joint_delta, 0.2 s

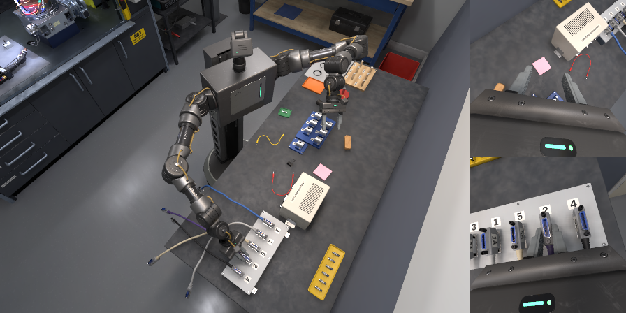R joints 95 47 -115 65 -31 12 -85, 749 -430 73, 59 25 -77, 39 -92 0, 18. L joints 120 54 -90 132 -71 -1 -37, 510 234 286, 55 -32 -77, -50 -86 0, 60. Torso joints 678. Base. Camera 949 -575 1332, -45 27 -85, 54 84 -2

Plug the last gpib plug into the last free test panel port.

R494498502494505504500482 B500500500
